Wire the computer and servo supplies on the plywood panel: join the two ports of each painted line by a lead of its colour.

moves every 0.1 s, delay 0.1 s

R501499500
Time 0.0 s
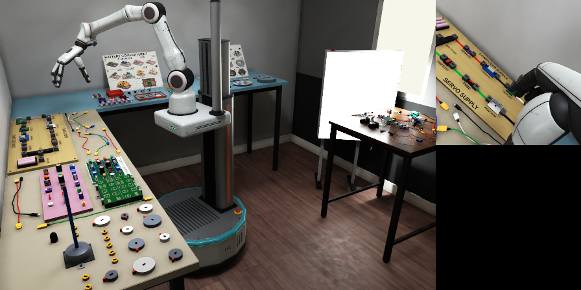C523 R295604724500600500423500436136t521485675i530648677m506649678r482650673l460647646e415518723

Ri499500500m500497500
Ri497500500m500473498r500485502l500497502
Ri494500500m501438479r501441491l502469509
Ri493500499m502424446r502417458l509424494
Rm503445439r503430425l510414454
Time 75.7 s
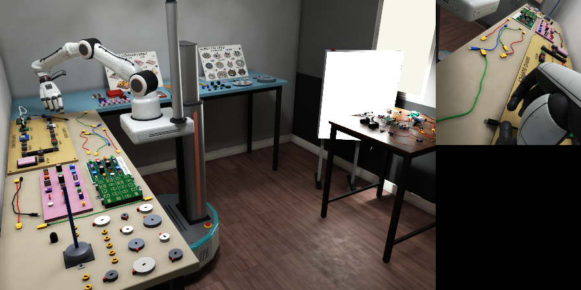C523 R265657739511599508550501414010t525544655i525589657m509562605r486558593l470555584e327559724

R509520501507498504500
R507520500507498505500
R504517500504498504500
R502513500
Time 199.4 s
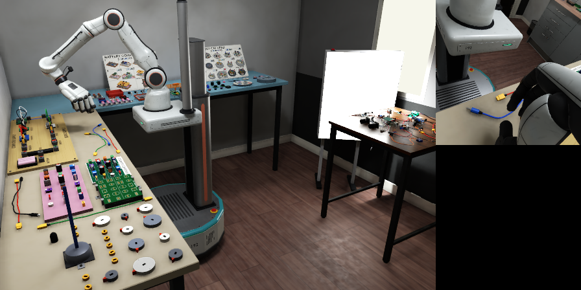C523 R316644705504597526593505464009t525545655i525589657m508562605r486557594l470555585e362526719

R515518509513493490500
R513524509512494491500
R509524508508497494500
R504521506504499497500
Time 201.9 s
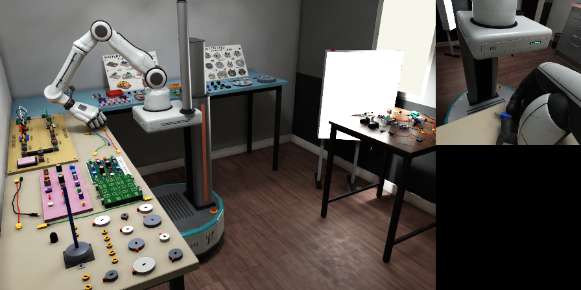C523 R325667716514588545596498473000t524552654i526581657m509562605r486557594l470555585e348537714

Rt500504500i501495500
Rt500502499i500497498
Rt500502498i500497497m500500498r500500498l500501498
R501498500t501504498i501495497m500500496r500500497l500501497
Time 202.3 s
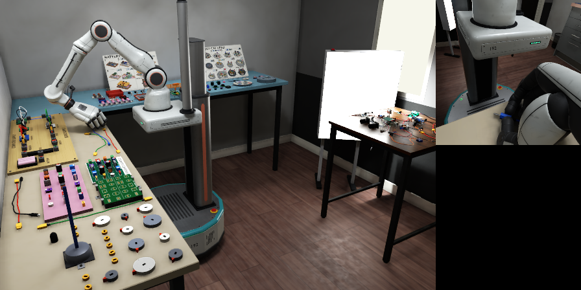C523 R325667716514588545596498473000t524553654i526579656m509562605r486557593l470555584e348537714

R501495500t501505498r500500496
R501491501m500500496r500501496l501501497
R501487501t501506498i501495498m500500496r500500496l501501497
R501488501500501500500t501507497i501494497m500500496r500500496l501501497
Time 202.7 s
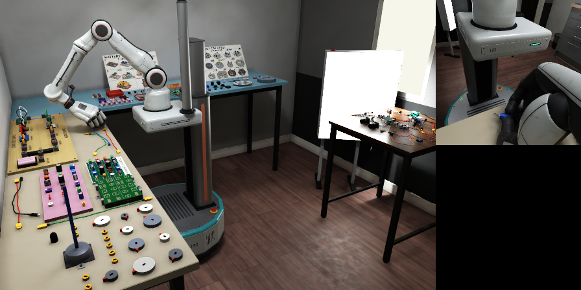C523 R325664716514588545596498473000t525553655i527579657m509562600r486558589l470557581e350535714

Ri501493497m500500496r499501496l500501497
Rt501508496m500500496r499501496l500501497
R500500500i501492496m500500496r500501496l500501497
Rt501509496m500500496r500501496l500501497
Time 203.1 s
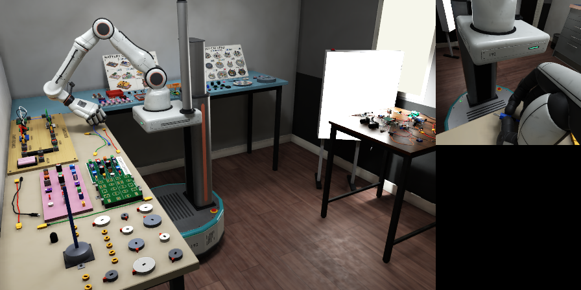C523 R325662716515588545596498473000t525553655i527578657m509562594r486558584l469558576e351535715

R498496502m500501496l500501497
R493490506500501500500
R487485512500503500500m500502498r499502498
R482483518500504500500
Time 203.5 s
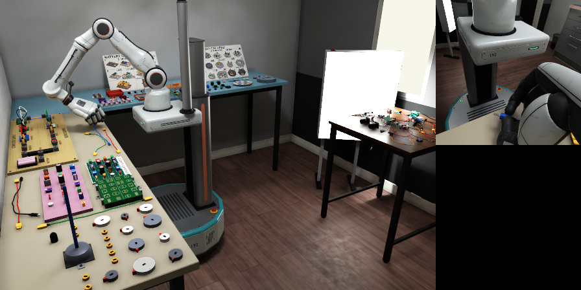C523 R323659718515588545596498472000t524553655i526579657m509563591r486559581l469559573e351534717

R479485524500504500500t501511495i501490495m500501499l500500499
R477489529500504500500t502512494i502488494
R476493532500504500500t502513493i502488493
R477495533500504500500t502514493i503487492l501500500
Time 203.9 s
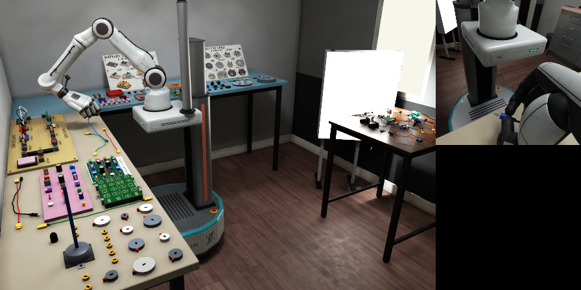C523 R311653730519589542593497464000t524553655i526578657m509564589r485561580l468559572e347536724

R477496533501503500500t502515493i503486492m500500501r500500501l501500501
R477497533501503501500
R477497533501503501500t502516492i502485491m500499501
R477497534501503500500i502484491
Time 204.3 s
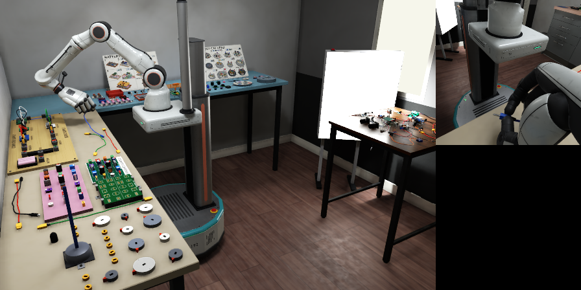C523 R302652743521589541591497460000t524553655i527579657m509564590r485561581l469559573e341542731

R478498533
R479498532501500501500t503517491i504483490
R476494529500500503500
R471488527498500506500t503519490m500501499r500500499l501500499
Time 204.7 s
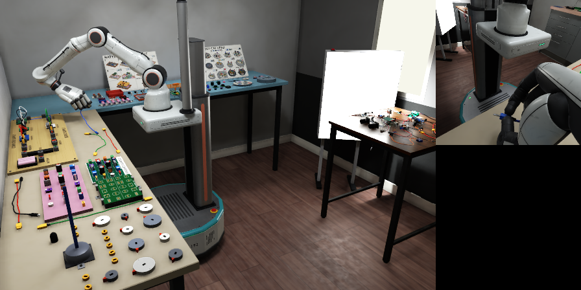C523 R290650758522589540590497457000t525553655i526578658m509563590r485561581l469559573e336549738

R469487524494502509500
R470489522491504512500
R473491519490505514500
R475491516489505514500
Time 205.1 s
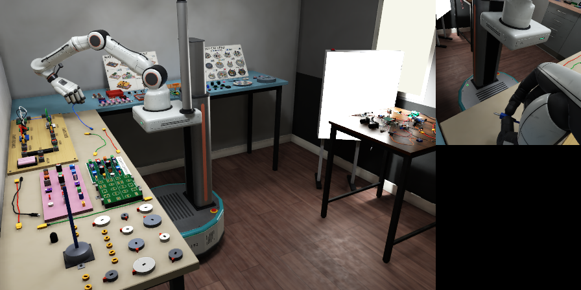C523 R276646767510596527587505451000t525553655i526579658m509564590r486560580l469559572e335552746

R474490513488505514500
R473491511488506515500
R473492507488506515500
R473492502488506515500
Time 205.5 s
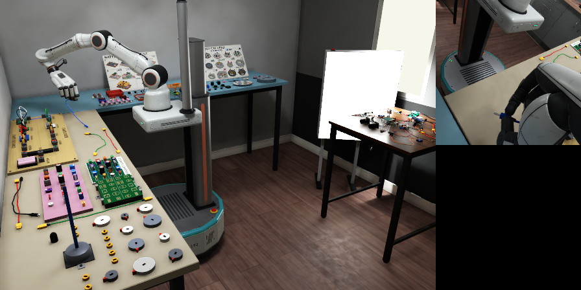C523 R265643771495599511582511443000t525553655i526579658m509564590r486560580l469559572e336553754

R473493497488506514500
R472494493488506514500
R473495489487506514500
R474496487487506514500
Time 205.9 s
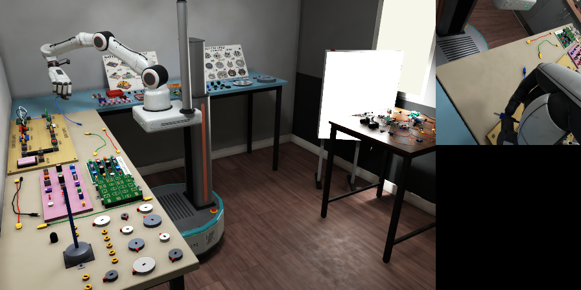C523 R252641769476597494574514434000t525553655i526579658m509564590r486560580l469559572e336555758

R475497484487505513500
R475497482487505513500
R475497481486506513500
R477498480486506513500
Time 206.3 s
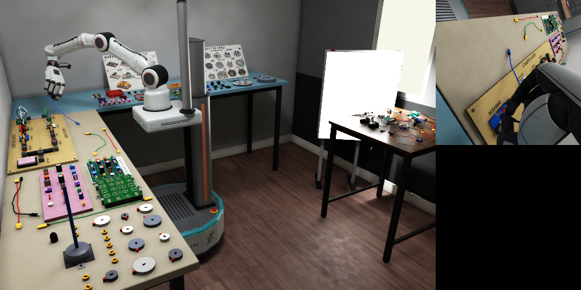C523 R238639760456587477564512424000t525553655i526579658m509564590r486560580l469559572e336556761

R477499480486506513500
R477499479486506513500
R476500478486506513500
R477501478486506512500
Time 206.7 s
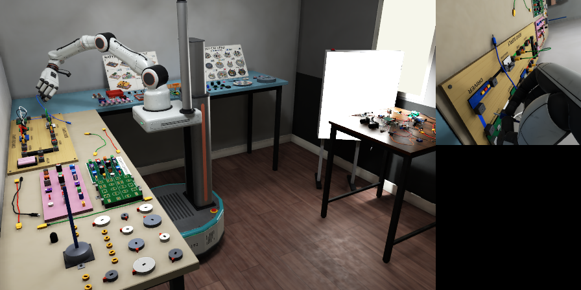C523 R226638751439571465555506417000t525553655i526579658m509564590r486560580l469559572e336558762

R477504478486506512500
R476507476486506513500
R478511478487506512500
R483519482490505509500
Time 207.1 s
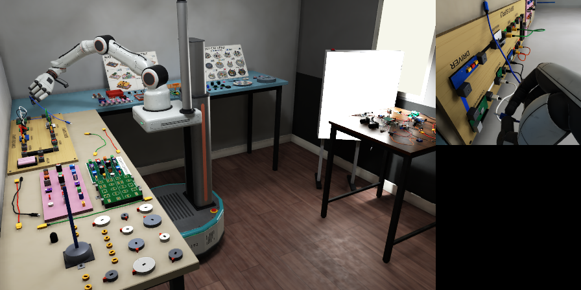C523 R216639742427554458548498413000t525553655i526579658m509564590r486560580l469559572e333563762

R490522488493503506500i504481489m500500499r500501499
R497521493
R501514497499501502500
Rt501515492i503485491l500500499
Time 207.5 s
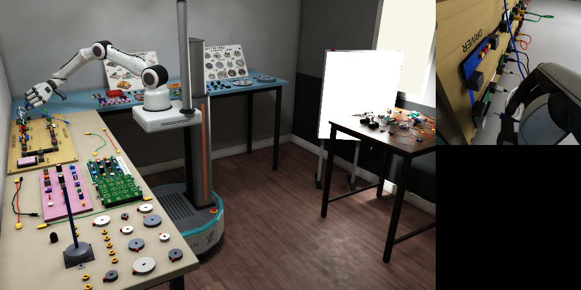C523 R211648738422545457545494411000t525553655i526578658m509564589r486561579l469559572e330569762

R502500499t501511495i502489494m500500499r499501498l500501499
Rt501510496i502490495r499501499
Rt501510495
Rm500500501l501499501
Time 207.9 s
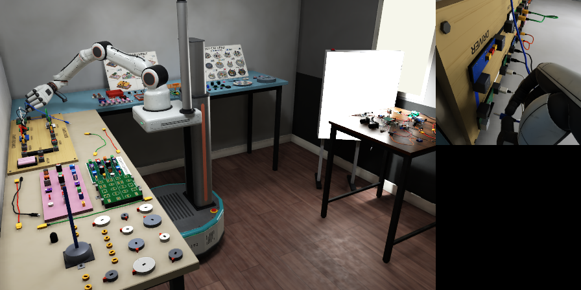C523 R212649738421545458545494411000t524553656i526578658m509564588r485562579l468560571e331569762

R501499499
hold
hold
hold
R503501500502499501500
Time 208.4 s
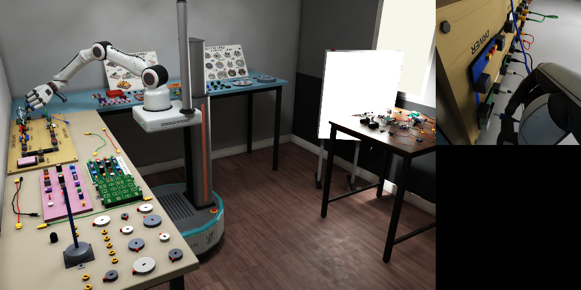C523 R212649738421545458545494411000t524553656i526578658m509564589r485562579l469559572e330569762

R505503501503498502500
R504503501502498502500
R502503501
R501505500
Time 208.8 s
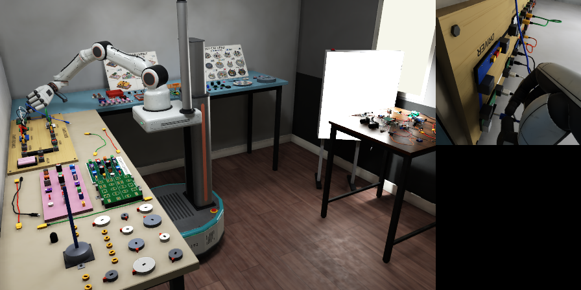C523 R212651738421544457547498412000t524553656i526578658m509564589r485562579l469559572e330569763

R501507499
R501505499
hold
hold
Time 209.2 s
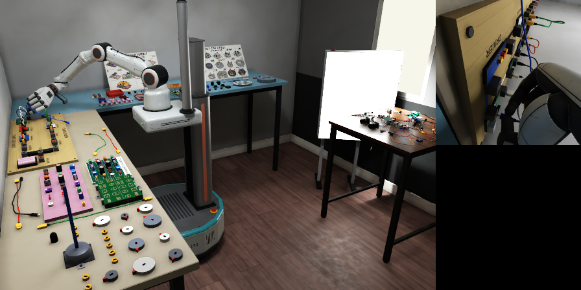C523 R212653738421544457547498412000t524553655i526578658m509564589r485562579l469559572e330571763

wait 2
R501501500
R501503500
R501506500t501511495i502489494
R501506499t502512494i502488493
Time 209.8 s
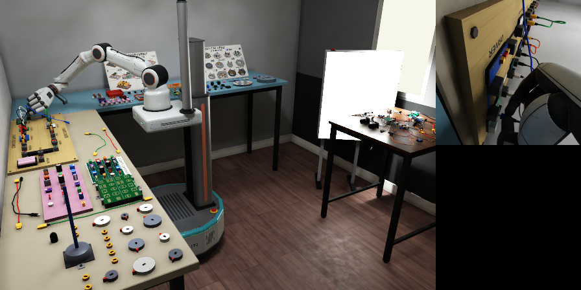C523 R212654738421544457547498412000t523554655i526578658m509564589r485562579l469559572e329572763

R501506500t503514493i503486491
R502504500t504515492i503484490
R502503500t505517491i504483489
Rt505518490i504481488
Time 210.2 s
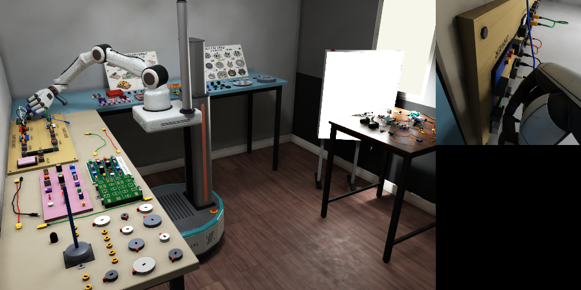C523 R212656738421544457547498412000t523554655i526578658m509564589r485562579l469559572e329573763

hold
hold
R502500500t503510495i502489494
R502499499t500501500i500499500l500500501
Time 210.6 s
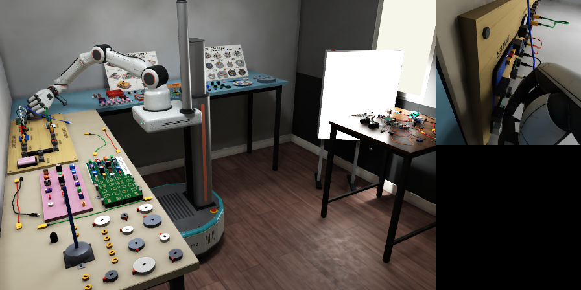C523 R212656738421544457547498412000t523554655i526578658m509564589r485562579l469559572e329573763

R501495499501500498500t500499500i500501500l500500501
R499492499502499496500t500498500i499502500l501500500
R498490498503499495500t500497500i499503500l501500500
R499491498503500495500t502504499i501495498m500498516r501495515l502496512
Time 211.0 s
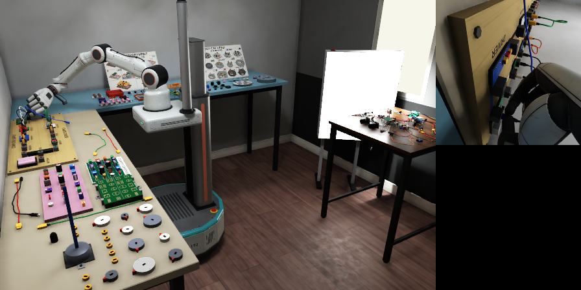C523 R212655738424548457548498412000t523552655i526580658m509564589r485562579l468559572e329572762

R500492498503500495500t502509496i502490495m500498513r501496511l502497509
R500493499503500495500t502511495i502489494m500500504r500499504l501499503
Rt501510495m500500496r500500496l501501496
Rt502512494i502489494m500500496r500501496
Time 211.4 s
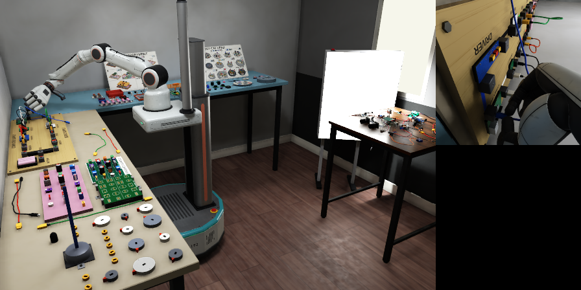C523 R211653737428556460548498412000t524553655i526578657m509562598r486558587l470557578e329571761

R500498499500500500500t502514493i503488493m500500496r500501496l501501497
R500499499t502515492i503486492m500500496r500501496l500501497
R500501499t502517491i503484491m500500496r500501496l500501497
R501503499t502519490i502483490m500500496r499501497l500501497
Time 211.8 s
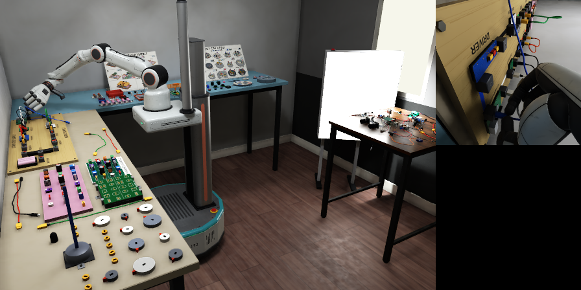C523 R211653737428556460548498412000t525553655i527578657m509562594r486559583l470558575e329572761

R501503499m500501497r499501497
R501504499m500501497r499502498l500501499
R501506499m500502498l500501499
R501507499
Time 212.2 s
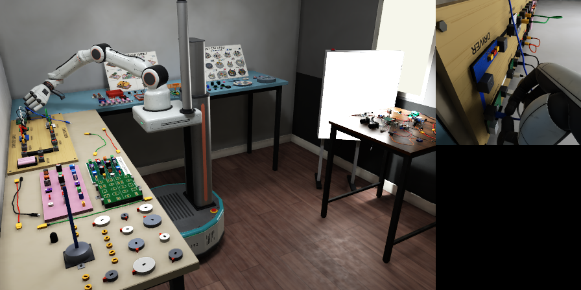C523 R211653737427556460547498412000t524554655i527578657m509564589r485561580l469559572e329572761

hold
hold
R501503499t502512494i501488494
R501501499t500503499i500497499
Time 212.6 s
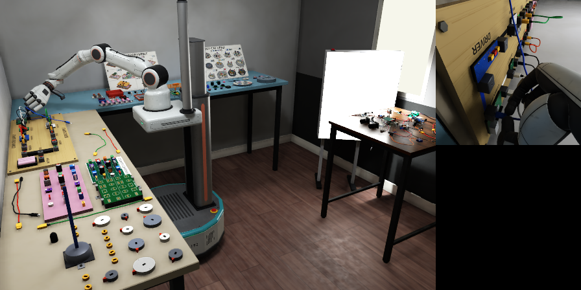C523 R211653737427556460547498412000t524554655i527578657m509564589r485561579l469560572e329572761

R501500499t500499500i500501500
R501500499t501498500i501502500
Rt500497500i500503500
Rt500497500i500503500
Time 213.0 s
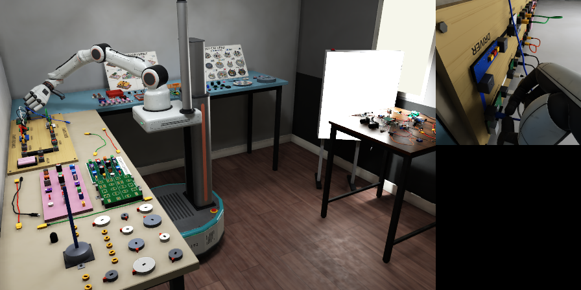C523 R211653737428556460547498412000t524551655i527580657m509564589r485561579l469560572e329572761

Rt500494500i499507500m500499504r500499502l500499502
Rt501496499i499505500m500498510r500499505l502496504
Rt501498499m500497510r500498505l501498506
R503497501t500499500i499502500m500499510r500498509l502497505
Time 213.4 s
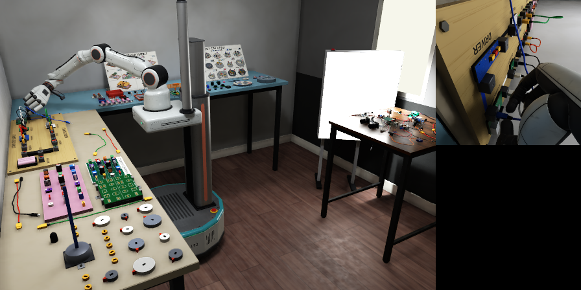C523 R211653737428556460548498412006t524547655i526585657m509562596r486560583l469557575e329572761

R509493504500499499500t500498500i499503500m500500507l501499507
R516487509500499497500i499503500r500499507
R524483513501500494500m500500503r500500503l500501504
R529480514503500490500t500499500r500500502l500500502
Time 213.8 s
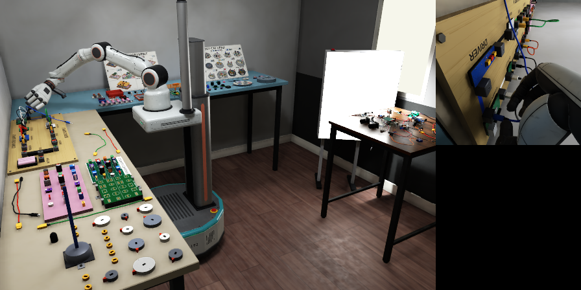C523 R216650740430558459548497412009t524545654i525589657m509562604r486558592l470555583e332565762

R530480513505500486500
R530482514506501483500r500499501
R529483513506501482500
R530484511505501482500
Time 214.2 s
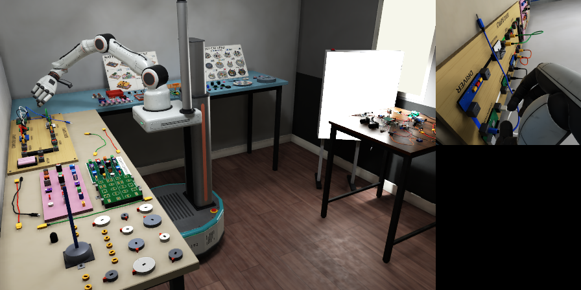C523 R231642748445577466545493411010t524544654i525589657m509561605r486557594l469555584e337556762

R531486506506501482500
R533489501506501482500
R532492493506501482500
R530496487506501482500
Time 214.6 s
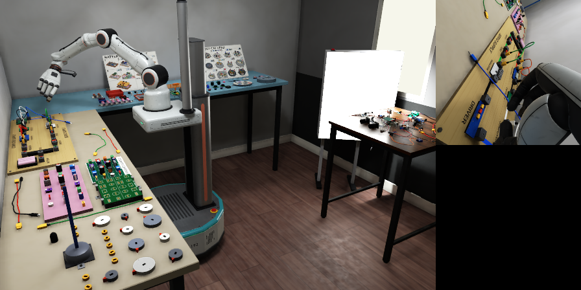C523 R243639750463589474541490409010t524544654i525589657m509561605r486557594l469555584e341549759

R528500480506501482500
R526503475505501482500
R524506473505501482500
R522508472506501482500
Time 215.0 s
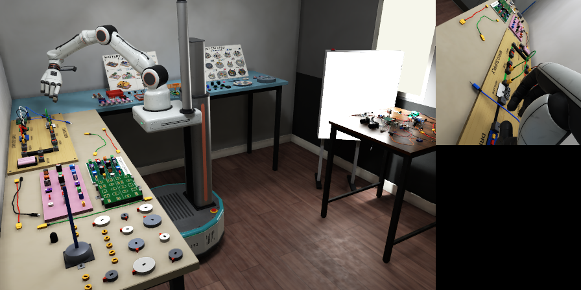C523 R258640741490598484536488407010t524544654i525589657m509561605r486557594l469555584e341546753

R522511471506501482500
R521514474505501483500
R519519478504501486500
R515522484503501490500
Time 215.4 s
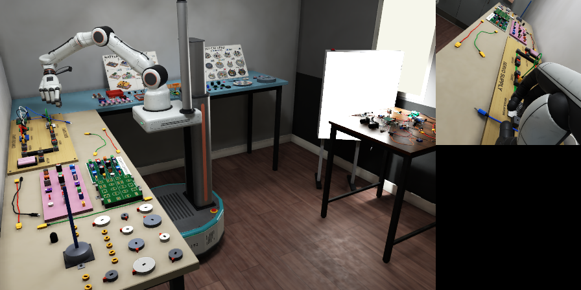C523 R268647730514599493531489406010t524544654i525589657m509561605r486557594l469555584e337549747

R511523491502500493500
R506518497
R503509499
R501502500
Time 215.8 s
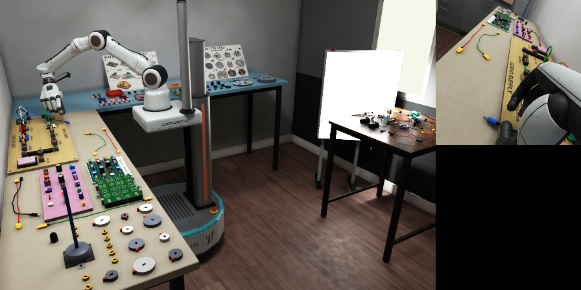C523 R271655728521598495531488405010t524544654i525589657m509561605r486557594l469555584e334552746

hold
hold
R507505498497503498500
R512512497495505497500
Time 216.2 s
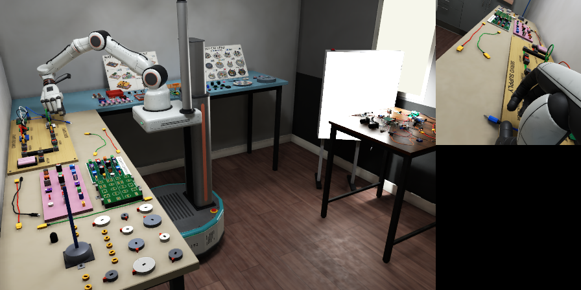C523 R272656728522597493529487405010t524544654i525589657m509561605r486557594l469555584e334553746

R512519498493505497500
R508521499493505497500
R505519500496504498500
R503513500
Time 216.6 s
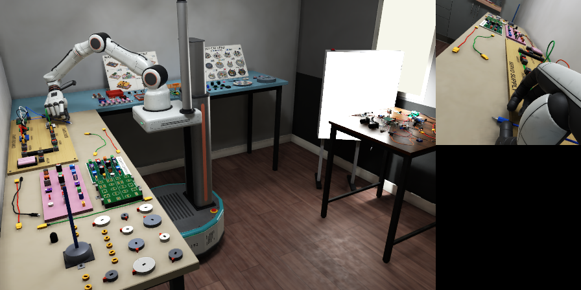C523 R275665727525595483521477405010t524544654i525589657m509561605r486557594l469555584e332557750

R502505500500500500500
R501501500
hold
hold
Rt499502501i500497500
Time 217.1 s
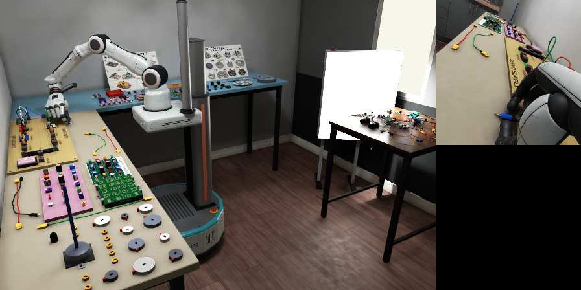C523 R275666727525595483521478405009t525545654i525589657m509561605r486557594l469555584e332557750

R502499499t499504501i500495500
Rt500504500i501495500
R501500500t500504500i501495500
Rt500503500i500495500
Rt500503500i500495500
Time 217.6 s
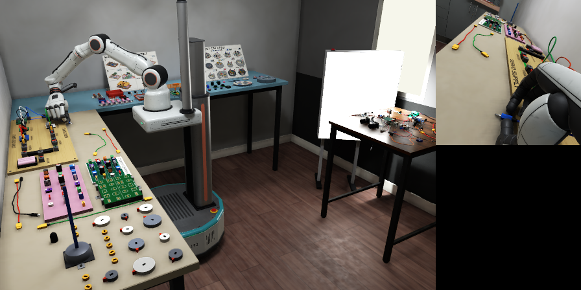C523 R275666727525595483521478405001t525550655i526582657m509561605r486557594l469555584e332558750

Rt500503500i501495500
Rt500504500i501494500
Rt500500499i500499499
Rt501506497i501494496m500500498r500501498l501501499
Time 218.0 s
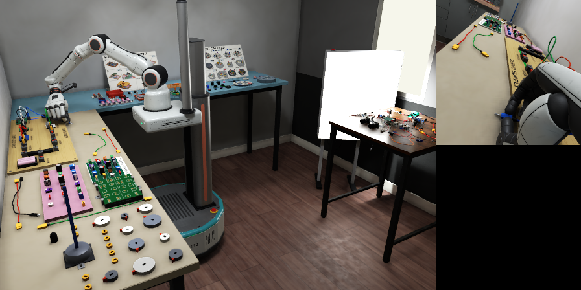C523 R275666727525595483521477405000t524552655i526578658m509561605r486557594l469555584e332558750

Rt501512493i502488492m500500495r500500496l501501496
Rt502517491i503484490r500500496
Ri503485492m500500495r500500496l501501496
R501496499t502515492i502486492m500500495r500500496l501501497
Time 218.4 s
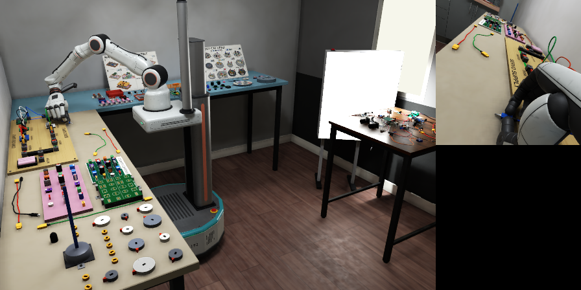C523 R275666727526595483521477405000t525553654i529577656m509562600r486557589l470556580e332558750

R501492499t501511495i499490495r500501496l501501497
R501488500t502507497i500493497m500500496r500501496l500501497
R502486500m500500496r500501496l500501497
R502490500m500500496r500501496l500501497
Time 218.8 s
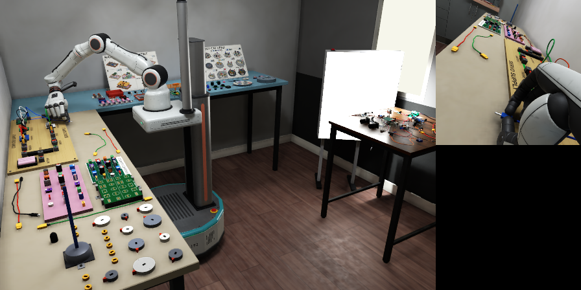C523 R275663727525595483521477405000t525553654i527577656m509562595r486558585l470558576e333555749

Rm500500496r500501496l500501497
hold
Rm500502498r499502498l500501498
R500497500
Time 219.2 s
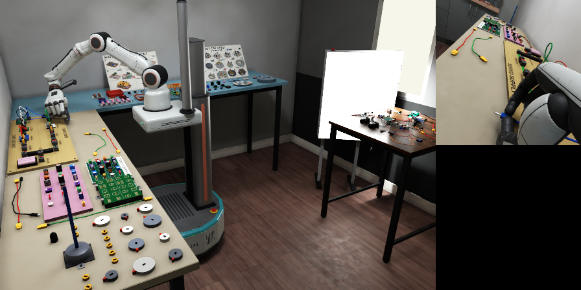C523 R276661727525595483521477405000t525553654i527577657m509562590r486559581l469559573e334555749

R498488501500500502500
R495477504499500505500
R491471507497499510500
R488472510496499515500t501508496i501493496m500500499r500501499
